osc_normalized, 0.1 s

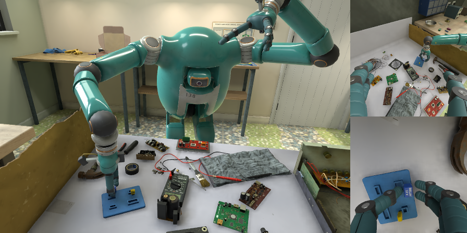R 562 -372 31, -5 -1 -100, -99 -10 6, 22, tips 0 -20 145, 12 19 147, -12 19 147. L 458 44 468, 50 -66 -56, -81 -58 -3, 126, tips 0 75 145, 12 -74 147, -12 -74 147. Base. Camera 1112 -247 525, -90 12 -41, 12 99 2

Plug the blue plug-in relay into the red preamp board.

[0.000, 0.000, 0.000, 0.000, 0.000, 0.000, 0.77, 0.000, 0.010, -0.001, 0.000, -0.014, 0.001, 0.000, -0.014, -0.001, 0.000, 0.000, 0.000, 0.000, 0.000, 0.000, -1.00, 0.000, 0.000, 0.000, 0.000, 0.000, 0.000, 0.000, 0.000, 0.000, 0.000, 0.000, 0.000]
